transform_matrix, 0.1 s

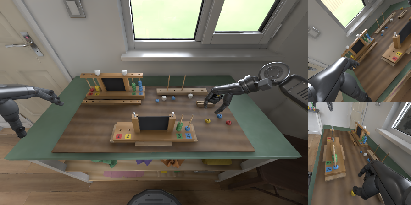R 479 -258 112, -27 23 -94, 64 77 1, 19, tips 15 23 125, 15 71 126, 6 43 74, -10 40 66, -21 39 60. L 355 333 223, 0 0 -100, -97 26 0, 96, tips 15 12 123, 21 -106 124, 4 -106 125, -13 -107 122, -28 -104 102. Base. Head 0 37. Camera 159 0 487, 69 0 -72, 0 -100 0
right matrix: -0.720 0.640 -0.268 0.479 0.596 0.768 0.232 -0.258 0.354 0.007 -0.935 0.112; gripper: 0.019; thumb: 0.015 0.023 0.125; index: 0.015 0.071 0.126; middle: 0.006 0.043 0.074; ring: -0.010 0.040 0.066; little: -0.021 0.039 0.060
left matrix: -0.256 -0.967 0.000 0.355 -0.967 0.256 0.002 0.333 -0.002 0.001 -1.000 0.223; gripper: 0.096; thumb: 0.015 0.012 0.123; index: 0.021 -0.106 0.124; middle: 0.004 -0.106 0.125; ring: -0.013 -0.107 0.122; little: -0.028 -0.104 0.102
base: 0.000 0.000 0.000
head: -0.001 0.647

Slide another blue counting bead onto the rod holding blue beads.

right matrix: -0.720 0.640 -0.268 0.497 0.597 0.769 0.229 -0.312 0.352 0.005 -0.936 0.102; index: 0.015 0.070 0.126; middle: 0.006 0.044 0.074; ring: -0.010 0.040 0.065
left matrix: -0.256 -0.967 -0.001 0.355 -0.967 0.256 0.002 0.333 -0.001 0.001 -1.000 0.223
